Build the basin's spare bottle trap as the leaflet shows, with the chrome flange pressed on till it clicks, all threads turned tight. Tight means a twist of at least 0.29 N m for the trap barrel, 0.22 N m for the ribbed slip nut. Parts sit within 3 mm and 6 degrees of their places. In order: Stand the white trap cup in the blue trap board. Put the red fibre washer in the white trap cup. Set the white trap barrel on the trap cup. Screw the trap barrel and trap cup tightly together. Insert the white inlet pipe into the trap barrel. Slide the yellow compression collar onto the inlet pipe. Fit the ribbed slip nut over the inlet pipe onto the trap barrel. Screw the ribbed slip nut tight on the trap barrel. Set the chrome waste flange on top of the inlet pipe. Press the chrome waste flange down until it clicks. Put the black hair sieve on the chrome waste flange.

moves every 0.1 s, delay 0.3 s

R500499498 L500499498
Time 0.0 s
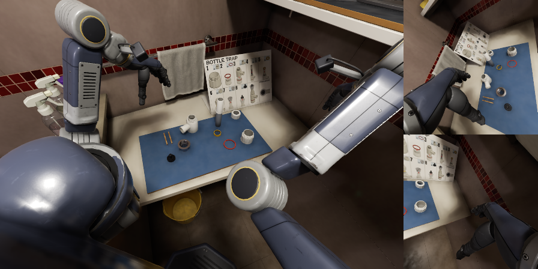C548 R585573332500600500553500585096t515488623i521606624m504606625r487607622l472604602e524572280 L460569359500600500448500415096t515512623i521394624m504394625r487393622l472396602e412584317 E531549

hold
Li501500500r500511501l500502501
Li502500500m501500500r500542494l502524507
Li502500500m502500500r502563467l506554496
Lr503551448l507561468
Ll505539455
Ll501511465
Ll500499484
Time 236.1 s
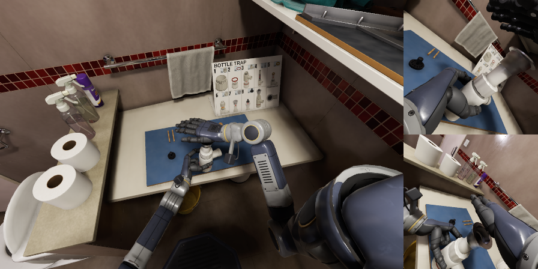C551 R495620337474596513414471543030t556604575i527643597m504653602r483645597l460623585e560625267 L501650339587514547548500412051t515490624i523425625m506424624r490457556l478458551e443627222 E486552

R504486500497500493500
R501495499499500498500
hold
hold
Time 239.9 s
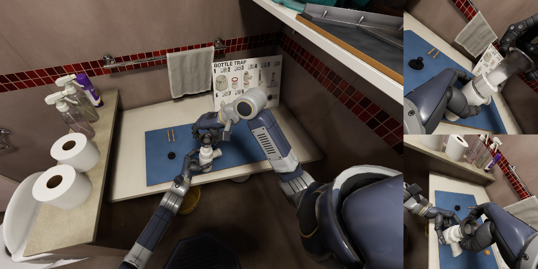C551 R501616339500600500410500544054t515511625i524581625m506580625r490540566l479539560e570614290 L502650339587514547548500412051t515490624i523425625m506424624r490457556l478458551e443627222 E486552

Rt500499500i500499500m500495500
Rt500501500m500499500
Rt500506499i500498499m500499499r500500499l500500499
Rt500512499i500495500m500497499r500500497l501500497
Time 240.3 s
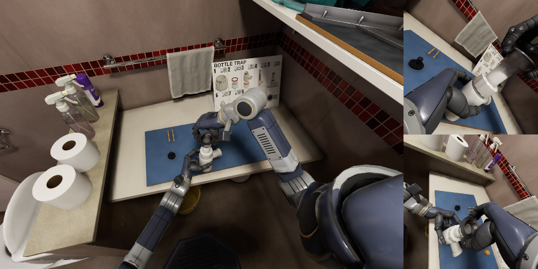C551 R501616339500600500410500544046t515513625i524575626m506574625r490540566l479539560e570614290 L502650339587514547548500412051t515490624i523425625m506424624r490457556l478458551e443627222 E486552

Rt500513498i499494499m500495498
Rr500500497l501501497
R500498499t501511499i499492499m500492499r500500497l501500497
R500497499m500493499
Rr500500497l500500498
hold
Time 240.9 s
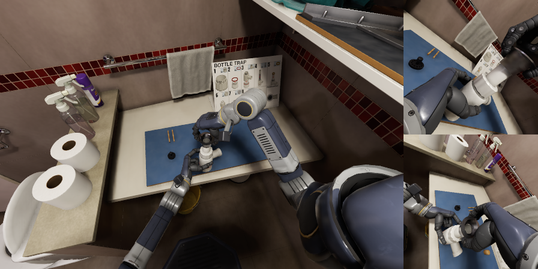C551 R501616339500600500410500544043t515516624i524574625m506574625r490540563l479539557e569614289 L502650339587514547548500412051t515490624i523425625m506424624r490457556l478458551e443627222 E486552

R500498498t501512498i499494499r500501497l500500498
hold
Rt500508499i500496499m500496499r500500499l500500499
R500499499t500501500i500499500m500499500r500499501l500500501
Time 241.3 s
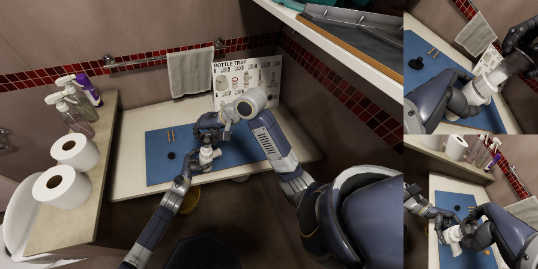C551 R501616339500600500410500544043t515515624i524574626m506573625r490540560l479540554e569614289 L502650339587514547548500412051t515490624i523425625m506424624r490457556l478458551e443627221 E486552

Rt500498500i500501500m500501500
Rt500497500i500502500m500503500
R500497498t500497500i500504500m500504500
R500491498t500495500i500508500m500508500r500500501l500500501
R497481498500501499500t500489500i499515500m500513500r500500504l500500502
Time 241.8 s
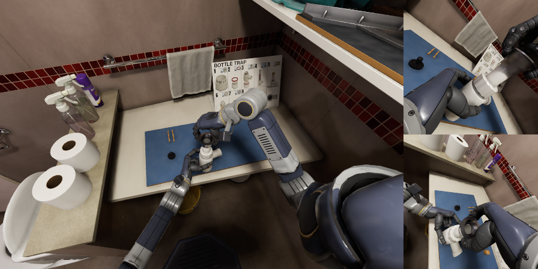C551 R502616339500600500410500544046t515513624i524575626m506574626r490540559l479539554e570614289 L502650339587514547548500412051t515490624i523425625m506424624r490457556l478458551e443627221 E486552

R491470496500503500500t500490500i499515499m500512499
R480471491500506500500t500495500i500507499l500500502e494482527
R463492483500511500500t500501500i500499500m500502500r500500502e483492518
R452516481500516500500t500503500r500500502l500500502e474505506
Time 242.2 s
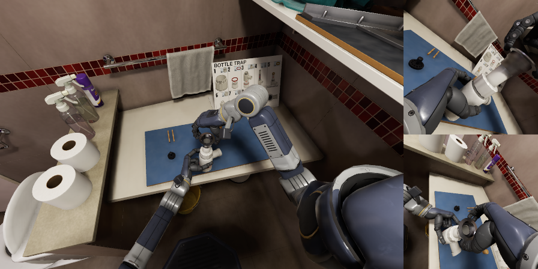C551 R501612338500600500411500545062t515507624i524584626m506583626r491540561l478539555e570612293 L501650339587514547548500412051t515490624i523425625m506424624r490457556l478458551e443627222 E486552

R451532490500519500500
R457542503500521500500r500500502l501500502
R464548513500522500500r500501501
R470550520501522500500
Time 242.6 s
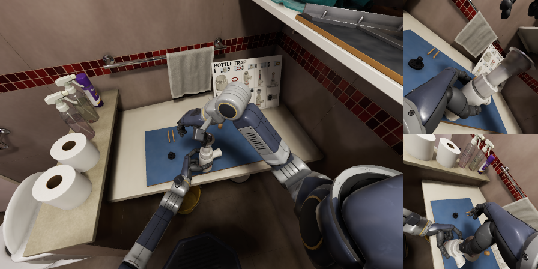C551 R487608333500600500419500559072t515503624i524590625m506590625r491539564l478539557e563609301 L501650339587514547548500412051t515490624i523425625m506424624r490457556l478458551e443627222 E486552

R474551525501522500500l500500501
R478551528501520500500e481501500
R481549529501517500500e482497504
R485542526501513501500e483496505
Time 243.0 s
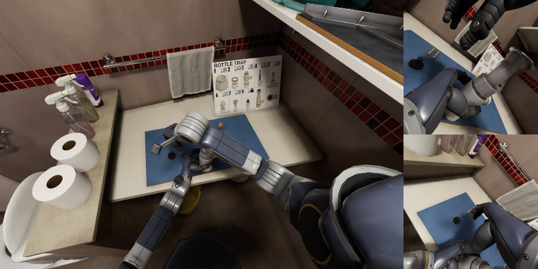C551 R470628338501600500443501582070t515504624i523589625m506590626r491540566l479539559e552613298 L502650339587514547548500412051t515490624i523425625m506424624r490457556l478458551e443627222 E486552

R491527517501508501500
R497514510
R500505504
R501501501500501500500
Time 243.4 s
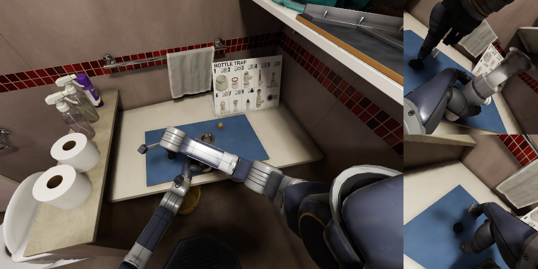C551 R461650350501600500465501594070t515504624i523589626m506590626r491540566l479539559e543613299 L502650339587514547548500412051t515490624i523425625m506424624r490457556l478458551e443627221 E486552

hold
hold
hold
R500502499t500503500i500498500m500498500
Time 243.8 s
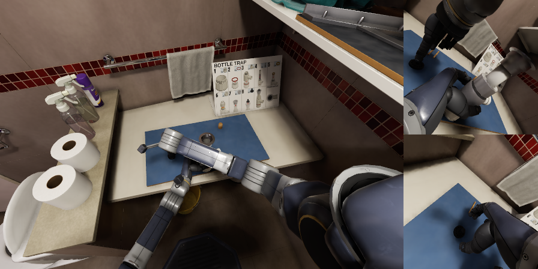C551 R460653352500600500468500595070t515504624i523589626m506590626r491540566l479539559e541613299 L502650339587514547548500412051t515490624i523425625m506424624r490457556l478458551e443627222 E486552

R500505499t500512500i500490500m500489500
R500507499t500513500i500489500m500488500
R500508499t500512500i500489500m500488500
R500509499t500510500i500489500m500493500
R500509499t500502500i500495500m500494500
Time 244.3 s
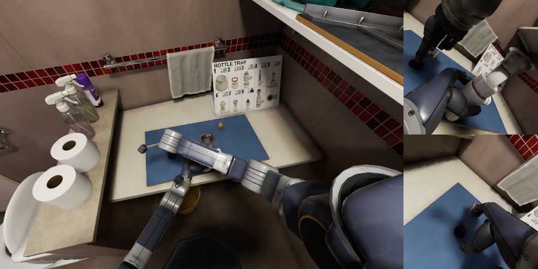C551 R460655353500600500469500595063t515508624i523586626m506586626r491540566l479539559e541613299 L502650339587514547548500412051t515490624i523425625m506424624r490457556l478458551e443627222 E486552

R500509499t500502500i500495500m500495500
R501509499t500499500i500499500m500499500
R501507499t500505499i500496499m500498499r499500499l500500499
R500505499t500503500i500499500m500499500r499500500l500499500
